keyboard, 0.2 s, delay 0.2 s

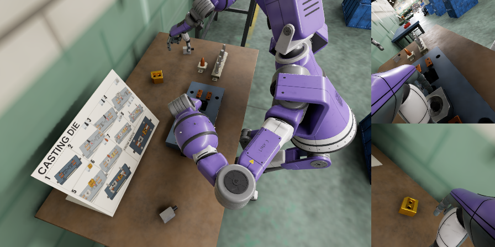R -42 639 868, 0 100 0, -99 0 15, 49, tips 15 2 125, 15 91 126, 7 43 74, -10 40 66. L 25 735 529, 0 100 0, -30 0 -95, 47, tips 15 -5 124, 15 -90 126, 7 -44 66, -10 -41 59. Base. Camera 792, -1 82 57, 100 2 0

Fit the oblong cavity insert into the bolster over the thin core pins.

R> a8 f5 s3 e6 x1 L> a2 r15 s2 q1 z4 middle 0 0 1
